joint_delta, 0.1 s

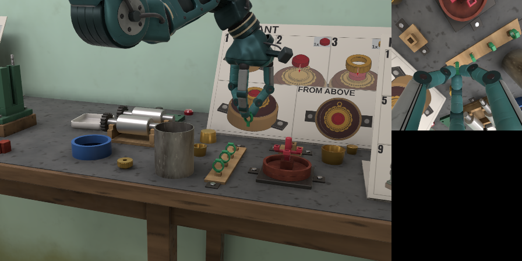R joints 5 18 88 -27 -76 -138, 529 -84 107, 0 0 -100, -67 74 0, 4, tips 0 -10 153, 11 6 153, -7 4 152. Torso joints 795. Base. Camera -237 -468 317, 80 53 -29, 56 -83 1

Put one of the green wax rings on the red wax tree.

R514510496465460563496t500506497i493494496m502499499 B500500500
